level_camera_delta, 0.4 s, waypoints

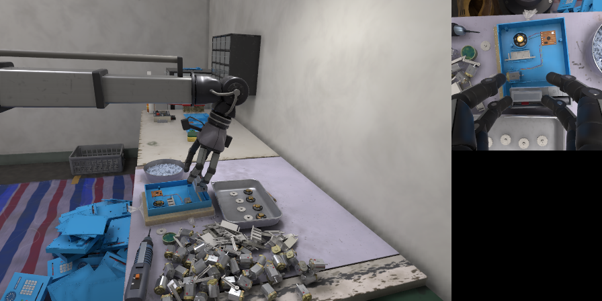R -69 318 636, -37 92 -11, -27 1 96, 52, tips 18 -34 147, 18 34 147, -18 28 148, -18 -29 149. Camera 415, 2 36 93, 100 -5 0

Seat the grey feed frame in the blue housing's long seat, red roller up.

R497500498500493500501t500500500i500500500m500489498r500511498
